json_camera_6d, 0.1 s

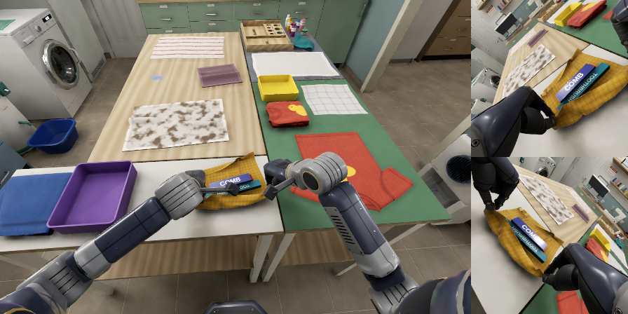R 109 95 642, 0 65 76, -46 -67 58, 0, tips 15 40 125, 17 52 126, 6 45 63, -10 42 57, -22 42 51. L -100 118 627, 0 65 76, 10 76 -64, 0, tips 14 -39 125, 16 -52 126, 6 -45 63, -10 -41 57, -22 -41 51. Base. Camera 621, 0 -65 -76
{"right": {"position": [0.109, 0.095, 0.642], "rotation": [-0.889, 0.350, -0.296, -0.459, -0.674, 0.579], "gripper": 0.000, "thumb": [0.015, 0.040, 0.125], "index": [0.017, 0.052, 0.126], "middle": [0.006, 0.045, 0.063], "ring": [-0.010, 0.042, 0.057], "little": [-0.022, 0.042, 0.051]}, "left": {"position": [-0.100, 0.118, 0.627], "rotation": [0.995, -0.077, 0.062, 0.099, 0.760, -0.642], "gripper": 0.000, "thumb": [0.014, -0.039, 0.125], "index": [0.016, -0.052, 0.126], "middle": [0.006, -0.045, 0.063], "ring": [-0.010, -0.041, 0.057], "little": [-0.022, -0.041, 0.051]}, "base": [0.000, 0.000, 0.000]}

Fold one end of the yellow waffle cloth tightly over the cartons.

{"right": {"position": [0.106, 0.081, 0.641], "rotation": [-0.885, 0.356, -0.302, -0.466, -0.671, 0.577], "gripper": 0.000, "thumb": [0.017, 0.064, 0.116], "index": [0.021, 0.030, 0.116], "middle": [0.006, 0.045, 0.063], "ring": [-0.010, 0.044, 0.056], "little": [-0.021, 0.041, 0.051]}, "left": {"position": [-0.106, 0.117, 0.617], "rotation": [0.995, -0.076, 0.063, 0.098, 0.759, -0.643], "gripper": 0.000, "thumb": [0.017, -0.063, 0.116], "index": [0.021, -0.029, 0.116], "middle": [0.006, -0.045, 0.063], "ring": [-0.010, -0.043, 0.056], "little": [-0.022, -0.042, 0.051]}, "base": [0.000, 0.000, 0.000]}
